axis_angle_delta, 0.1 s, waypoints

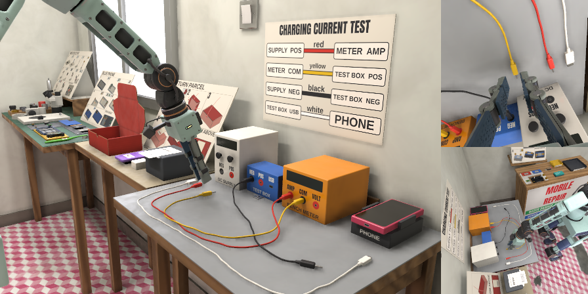R 601 127 817, 36 -5 -93, 12 99 0, 23. Base. Camera 47 -700 1152, 58 77 -25, 80 -60 -1

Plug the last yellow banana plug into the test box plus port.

position: -0.5 0.3 -0.3; rotation: 0.22 0.87 -0.44 1.5
base: 0.0 0.0 0.0
